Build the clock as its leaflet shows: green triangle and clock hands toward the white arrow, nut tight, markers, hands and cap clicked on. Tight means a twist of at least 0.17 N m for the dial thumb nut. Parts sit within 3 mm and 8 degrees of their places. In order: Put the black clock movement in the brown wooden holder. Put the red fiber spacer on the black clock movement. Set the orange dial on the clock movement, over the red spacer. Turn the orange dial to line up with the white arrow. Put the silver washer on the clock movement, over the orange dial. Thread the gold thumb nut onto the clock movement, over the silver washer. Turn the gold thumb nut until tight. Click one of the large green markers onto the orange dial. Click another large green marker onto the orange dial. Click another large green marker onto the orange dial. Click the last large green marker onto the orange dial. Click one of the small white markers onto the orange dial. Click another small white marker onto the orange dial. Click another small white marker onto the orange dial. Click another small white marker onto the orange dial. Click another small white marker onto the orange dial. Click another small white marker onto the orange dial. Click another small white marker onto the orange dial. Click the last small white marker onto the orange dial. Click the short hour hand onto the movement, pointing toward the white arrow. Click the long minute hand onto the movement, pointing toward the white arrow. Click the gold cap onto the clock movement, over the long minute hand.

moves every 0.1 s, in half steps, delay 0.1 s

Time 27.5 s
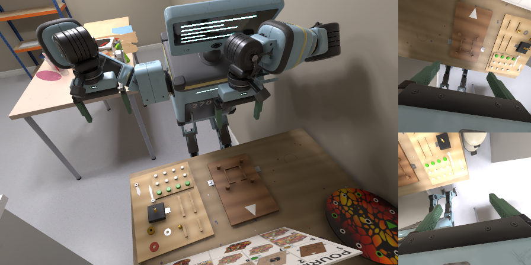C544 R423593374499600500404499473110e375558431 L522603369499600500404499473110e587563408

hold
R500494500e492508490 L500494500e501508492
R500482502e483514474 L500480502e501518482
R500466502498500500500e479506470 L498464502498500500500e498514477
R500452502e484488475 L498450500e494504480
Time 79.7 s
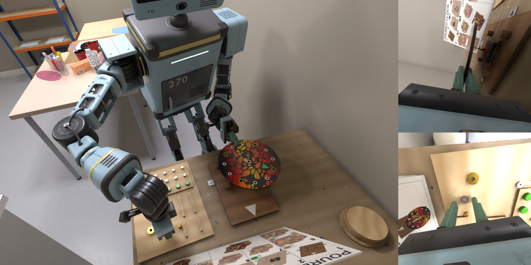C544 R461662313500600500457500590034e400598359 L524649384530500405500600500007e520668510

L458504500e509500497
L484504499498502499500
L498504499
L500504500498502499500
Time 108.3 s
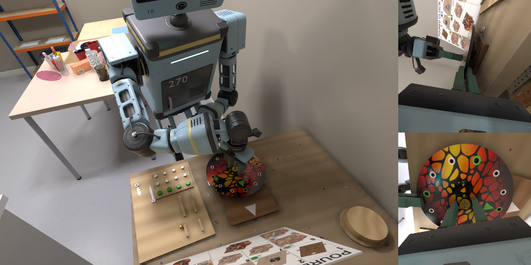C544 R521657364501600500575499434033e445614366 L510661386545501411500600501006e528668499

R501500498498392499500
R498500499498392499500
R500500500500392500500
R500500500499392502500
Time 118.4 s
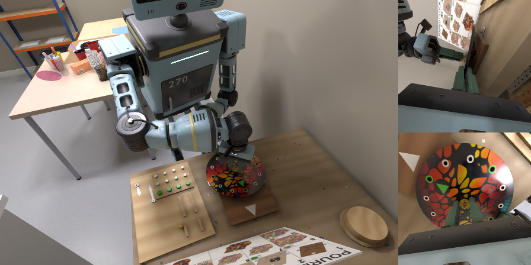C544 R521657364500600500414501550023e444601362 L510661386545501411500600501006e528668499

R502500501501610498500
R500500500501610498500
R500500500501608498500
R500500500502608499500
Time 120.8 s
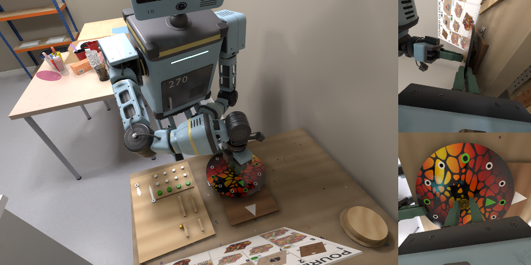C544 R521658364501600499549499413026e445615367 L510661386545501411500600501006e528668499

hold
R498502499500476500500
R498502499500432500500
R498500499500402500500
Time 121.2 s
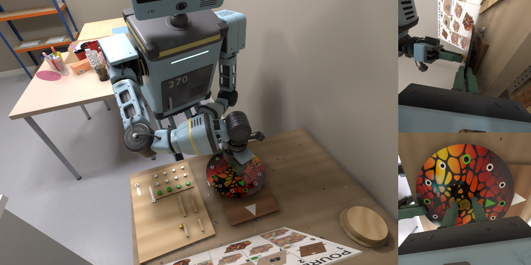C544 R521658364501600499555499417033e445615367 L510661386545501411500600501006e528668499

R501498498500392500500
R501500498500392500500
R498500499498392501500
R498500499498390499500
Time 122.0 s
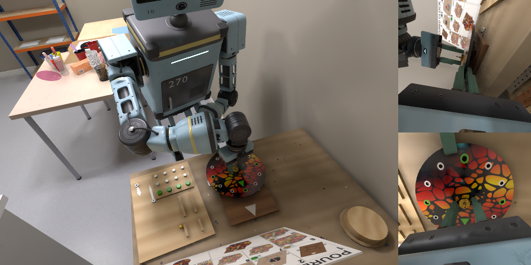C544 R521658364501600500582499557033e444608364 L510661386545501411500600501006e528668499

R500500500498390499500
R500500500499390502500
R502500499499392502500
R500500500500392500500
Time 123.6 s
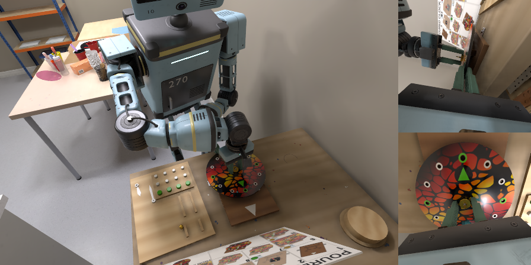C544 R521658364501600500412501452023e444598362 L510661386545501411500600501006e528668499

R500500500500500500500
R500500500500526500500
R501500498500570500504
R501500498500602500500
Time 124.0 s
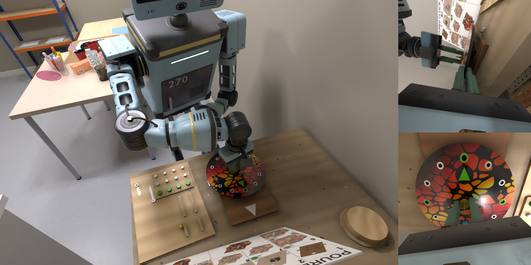C544 R521658364501600499410501457022e444599362 L510661386545501411500600501006e528668499

R502500501500612500500
R502500501502614499500
R500500500502614499500
R500500500501612498500
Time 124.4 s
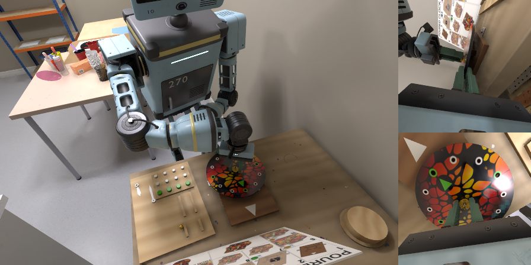C544 R521658364500600499406501535022e444601362 L510661386545501411500600501006e528668499

R500500500501612498500
R500500500501614498500
R500500500502614499500
R502500501502612499500
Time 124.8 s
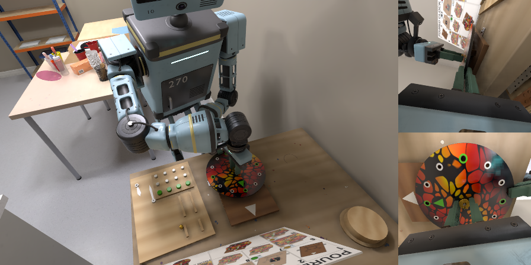C544 R521658364501600499464501593022e444603362 L510661386545501411500600501006e528668499

R500500500502612501500
R500500500502614501500
R500500500500614500500
R500500500501602498500
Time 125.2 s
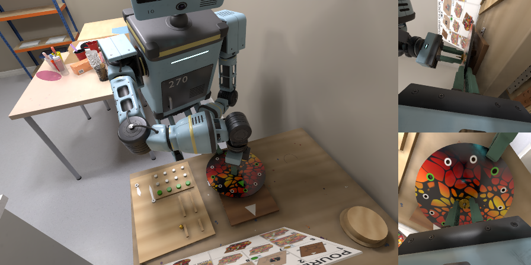C544 R521658364501600500546500589022e444606363 L510661386545501411500600501006e528668499

R500500500501582498500
R500500500502554501500
R500500500502524501500
R500500500500508500500
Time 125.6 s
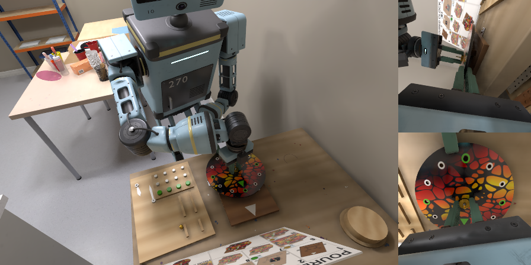C544 R521658364501600500588499548023e444608364 L510661386544501410500600501006e528668499

hold
hold
R500500500500510500500
R500500500500518500500
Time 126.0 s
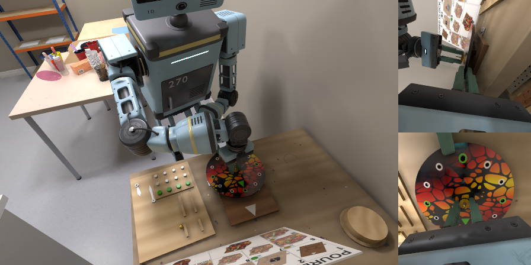C544 R521658364501600499589499545023e444608364 L510661386544501410500600501006e528668499

R500500500500516500500
hold
hold
R500500500500510500500
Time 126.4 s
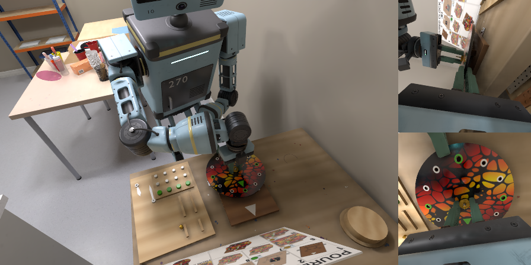C544 R521658364501600499593499537023e444609364 L510661386544501410500600501006e528668499

R500500500500518500500
R500500500500514500500
hold
hold
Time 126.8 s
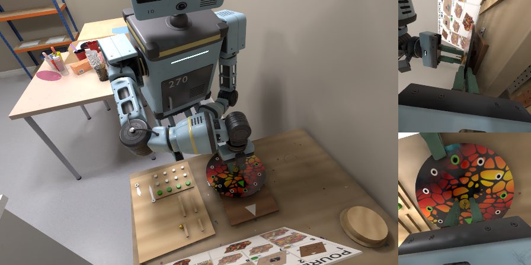C544 R521658364501600499596499530024e444609364 L510661386544501410500600501006e528668499

R500500500500502500510
hold
hold
hold
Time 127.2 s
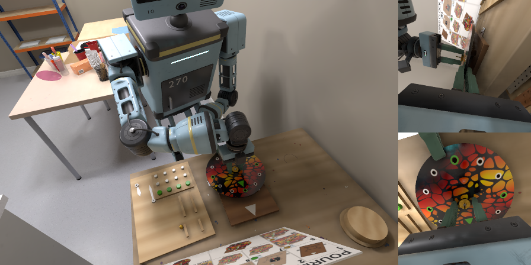C544 R521658364501600499596499529034e444609364 L510661386544501410500600501006e528668499

R501498498
R501488498
R500474500500498500500
R492462500500484500500
R478460496500464500500
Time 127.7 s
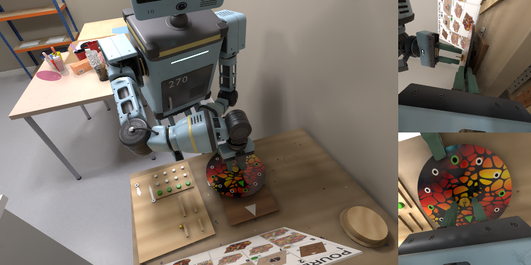C544 R521655364501600499596499529034e444608364 L510661386545501410500600501006e528668499

R467474492500434500500
R457490491500410500497
R450498491499398502500
R448500491499396502500
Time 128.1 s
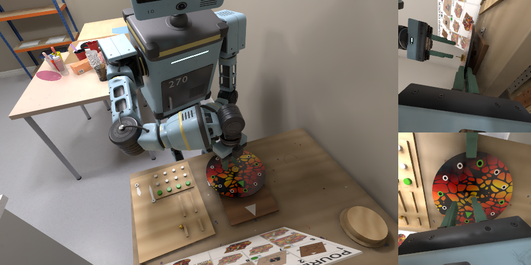C544 R514649363501600499573500568030e437604361 L510661386545501410500600501006e528668499

R448500491500396500500
R449500489500396500497
R448500491499396502500
R448502491499396502500
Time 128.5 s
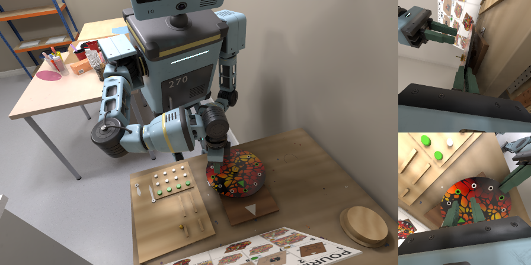C544 R503649360502600499504501600028e426602358 L510661386545501410500600501006e528668499

R449500489500396500500
R449500489500396500500e449482497
R450500491499396502500
R450500491499396502500
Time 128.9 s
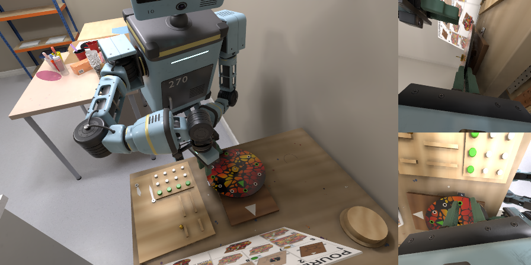C544 R492649358502600499432501574028e414599357 L510661386545501410500600501006e528668499

R450502491499396502500
R453504490500398500500
R459510492500408500500
R467520492499424502500
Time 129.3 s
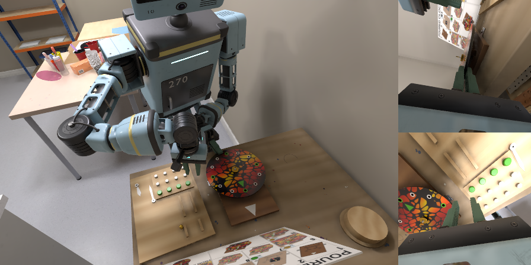C544 R481650357501600499400501505028e404597358 L510661386545501410500600501006e528668499

R478532496499454502500
R486540498
R494534498500498500500
R498522499
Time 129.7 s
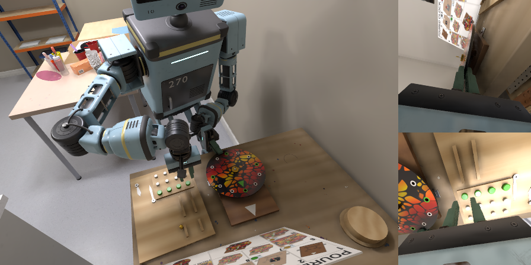C544 R476656356501600499405500469028e399599359 L510661386545501410500600501006e528668499

R500512500
R500506500500500500500
hold
hold
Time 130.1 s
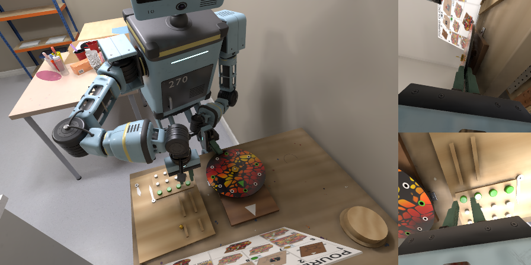C544 R476659355501600500405501469028e399600360 L510661386545501410500600501006e528668499

hold
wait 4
R502512499
R505522497
R504522499
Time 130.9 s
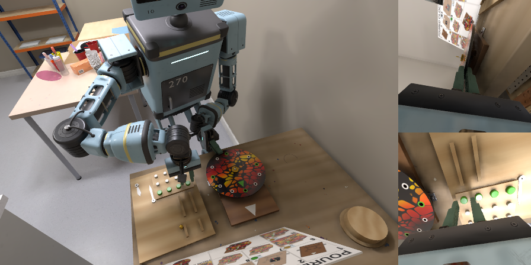C544 R476661355501600499405501469028e399601360 L510661386545501410500600501006e528668499

R502516501
R498512499
R499508498
hold
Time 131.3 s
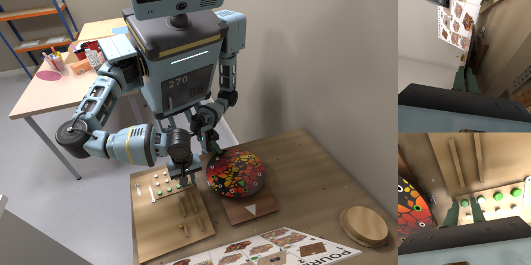C544 R476664355501600500405501469027e399603360 L510661386545501410500600501006e528668499

hold
R501500498
R501496498
hold
R498498499500500500480
hold
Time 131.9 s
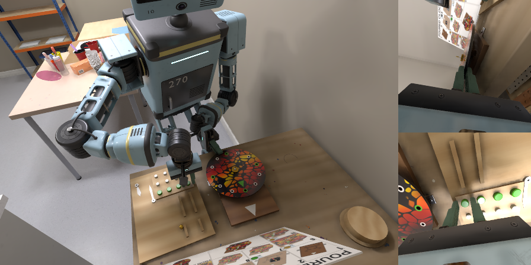C544 R476663355501600500405501469028e400602360 L510661386545501410500600501006e528668499

R500500500
hold
R500498500
R500486500
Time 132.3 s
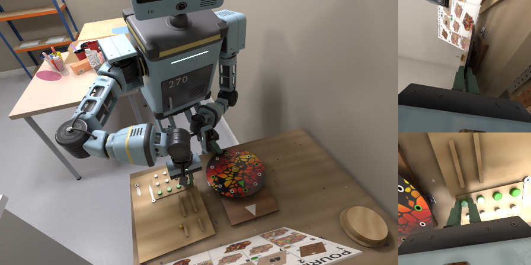C544 R476663355501600500405501469016e399602360 L510661386545501410500600501006e528668499

R502470499
R514452496
R533442493e531470488
R574458483500502500500
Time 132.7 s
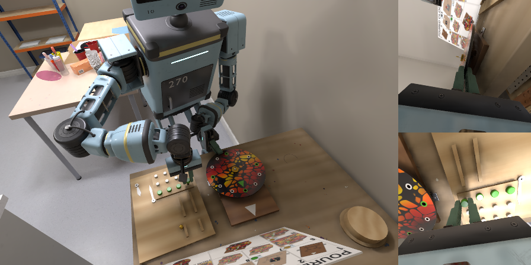C544 R477657355501600500405501469016e400600359 L510661386545501411500600501006e528668499

R613482474
R633496467500502500500
R636498466498504499500
R631500469
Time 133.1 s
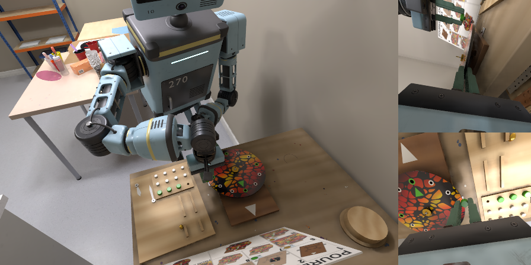C544 R498651350500600501405501470016e422597357 L510661386545501411500600501006e528668499

R621500472
R592508478498502499500
R561516485
R530518490
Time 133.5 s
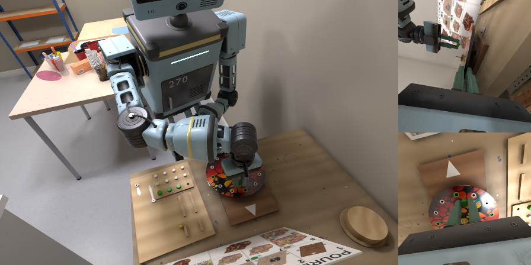C544 R523652344500600501404500472016e449596363 L510661386545501411500600501006e528668499

R509516497
R501514498
hold
R501504498
